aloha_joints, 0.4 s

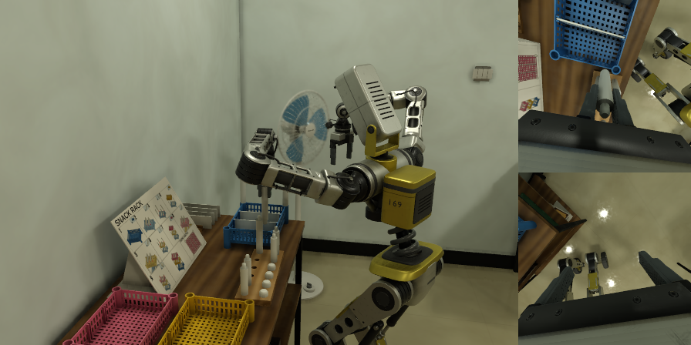R joints -21 133 29 113 -53 77 -143, 378 -278 244, 0 0 -100, 0 -100 0, 110. L joints 124 55 -107 117 -68 92 0, 371 220 229, 0 1 -100, -86 -52 0, 22. Torso joints 326. Base. Camera -749 1470 867, 64 -70 -32, -74 -67 -1
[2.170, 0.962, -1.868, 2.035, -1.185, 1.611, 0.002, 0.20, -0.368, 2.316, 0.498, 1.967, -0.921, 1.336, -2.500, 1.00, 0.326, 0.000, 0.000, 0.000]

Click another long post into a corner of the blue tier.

[2.153, 0.950, -1.859, 2.154, -1.187, 1.559, 0.120, 0.01, -0.368, 2.315, 0.498, 1.967, -0.921, 1.335, -2.500, 1.00, 0.326, 0.000, 0.000, 0.000]
